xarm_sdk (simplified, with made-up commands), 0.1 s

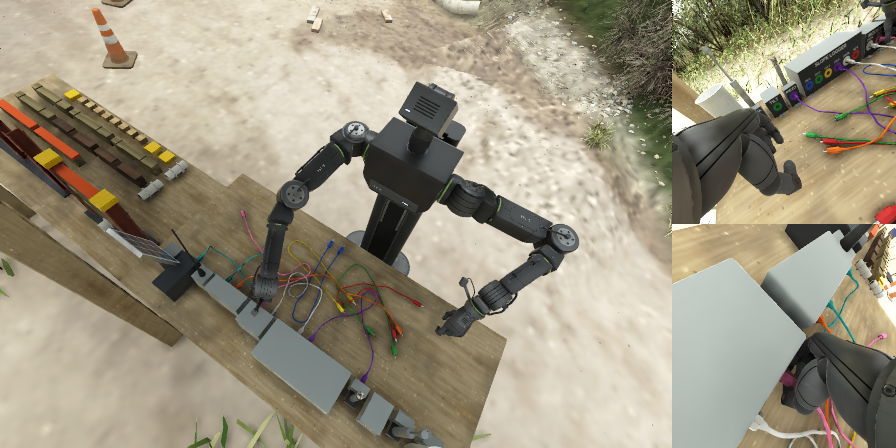R 630 -186 32, -5 37 -93, 0 -93 -37, 0, tips 4 33 92, 16 41 93, 5 37 55, -8 35 49, -18 34 44. L 388 351 172, -2 -26 -97, -100 8 0, 15, tips 14 -20 90, 14 -59 91, 5 -37 62, -8 -34 55, -18 -33 50. Base. Camera 847 143 1182, -48 -23 -85, -55 83 9
right.set_servo_cartesian([629.8, -185.6, 32.2, -158.5, 2.8, 0.9])
right.set_gripper_position(0)
right.move_thumb(4.0, 33.4, 91.9)
right.move_index(16.1, 40.9, 92.6)
right.move_middle(5.4, 36.7, 55.3)
right.move_ring(-8.1, 34.6, 49.0)
right.move_little(-18.2, 34.1, 44.3)
left.set_servo_cartesian([388.3, 350.7, 172.1, -179.9, -14.9, -94.8])
left.set_gripper_position(163)
left.move_thumb(14.2, -19.8, 90.5)
left.move_index(14.3, -59.1, 91.3)
left.move_middle(5.4, -36.7, 62.1)
left.move_ring(-8.1, -33.7, 55.1)
left.move_little(-17.9, -32.7, 50.1)
base.move(0.0, 0.0, 0.0)

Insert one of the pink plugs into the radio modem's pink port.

right.set_servo_cartesian([633.6, -184.4, 36.9, -158.4, 2.7, 1.0])
right.move_thumb(19.0, 58.4, 71.9)
right.move_index(22.1, 20.0, 70.6)
right.move_middle(5.4, 36.7, 54.4)
right.move_ring(-8.2, 35.1, 47.9)
right.move_little(-18.0, 34.6, 43.6)
left.set_servo_cartesian([389.1, 350.6, 171.7, -179.9, -15.0, -94.8])
left.move_thumb(14.3, -19.6, 90.7)
left.move_index(14.3, -59.0, 91.6)
left.move_middle(5.4, -36.8, 61.9)
left.move_ring(-8.1, -33.7, 54.9)
left.move_little(-17.8, -32.7, 50.1)
base.move(-0.1, 0.1, 0.0)
